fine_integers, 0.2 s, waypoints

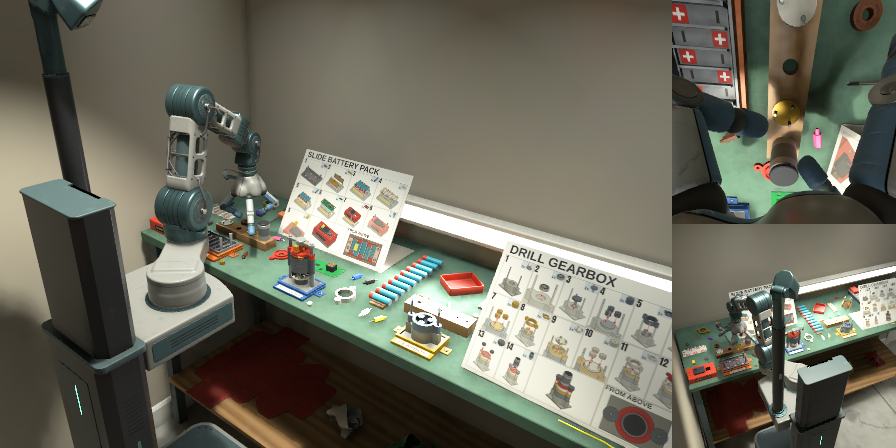R 480 191 76, 0 -1 -100, 75 -66 0, 46, tips 0 -32 128, 124 0 138, 0 33 127, -124 0 138. Base. Camera -602 -1014 791, 72 56 -41, 62 -78 1
48040,19091,7586,28565,12950,-32,4606,0,-3235,12839,12416,0,13797,0,3271,12741,-12388,0,13828,0,0,0

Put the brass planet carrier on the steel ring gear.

48116,19049,3050,28051,14021,-51,4554,0,-3194,12833,12431,0,13769,0,3280,12731,-12436,0,13813,-2,0,4
